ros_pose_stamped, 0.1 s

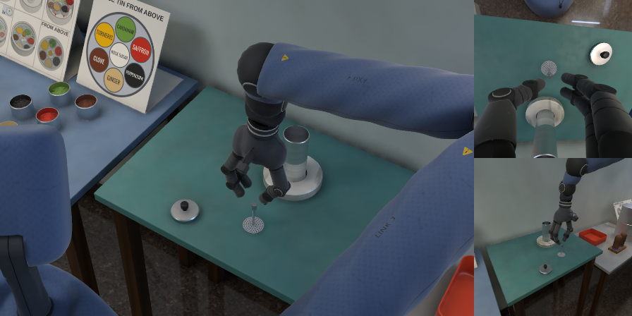R 623 20 107, 1 7 -100, -1 100 7, 28, tips 0 -26 177, 15 24 178, -15 25 178. Base. Camera -198 -440 1150, 60 37 -71, 53 -85 1
pose: {position: {x: 0.6228, y: 0.0197, z: 0.1065}, orientation: {x: -0.003, y: 0.999, z: 0.036, w: 0.003}}
gripper: {position: 0.0279}
thumb: {thumb_x: 0.0000, thumb_y: -0.0256, thumb_z: 0.1767}
index: {index_x: 0.0152, index_y: 0.0244, index_z: 0.1782}
middle: {middle_x: -0.0152, middle_y: 0.0250, middle_z: 0.1783}
base: {forward: 0.0000, left: 0.0000, turn_left: 0.000}

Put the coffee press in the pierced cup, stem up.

pose: {position: {x: 0.6238, y: 0.0179, z: 0.1005}, orientation: {x: -0.003, y: 0.999, z: 0.036, w: 0.003}}
gripper: {position: 0.0209}
thumb: {thumb_x: 0.0000, thumb_y: -0.0206, thumb_z: 0.1767}
index: {index_x: 0.0152, index_y: 0.0194, index_z: 0.1782}
middle: {middle_x: -0.0152, middle_y: 0.0200, middle_z: 0.1783}
